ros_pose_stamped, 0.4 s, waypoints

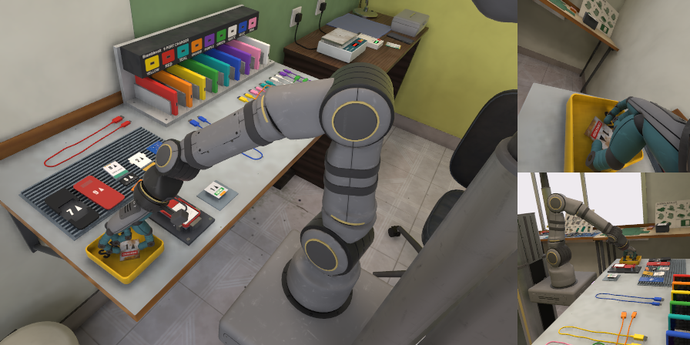R 382 203 4, -11 10 -99, 64 76 0, 20, tips 13 17 91, 14 61 92, 5 38 53. Base. Camera 10 416 586, 35 -65 -67, -82 -56 11
pose: {position: {x: 0.3816, y: 0.2026, z: 0.0042}, orientation: {x: -0.342, y: -0.937, z: -0.026, w: 0.068}}
gripper: {position: 0.0199}
thumb: {thumb_x: 0.0135, thumb_y: 0.0169, thumb_z: 0.0909}
index: {index_x: 0.0140, index_y: 0.0606, index_z: 0.0922}
middle: {middle_x: 0.0050, middle_y: 0.0382, middle_z: 0.0528}
base: {forward: 0.0000, left: 0.0000, turn_left: 0.000}

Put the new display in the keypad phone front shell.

pose: {position: {x: 0.3816, y: 0.2025, z: 0.0042}, orientation: {x: -0.342, y: -0.937, z: -0.026, w: 0.068}}
gripper: {position: 0.0274}
thumb: {thumb_x: 0.0133, thumb_y: 0.0122, thumb_z: 0.0910}
index: {index_x: 0.0132, index_y: 0.0667, index_z: 0.0922}
middle: {middle_x: 0.0050, middle_y: 0.0372, middle_z: 0.0588}
base: {forward: -0.0001, left: 0.0000, turn_left: 0.000}
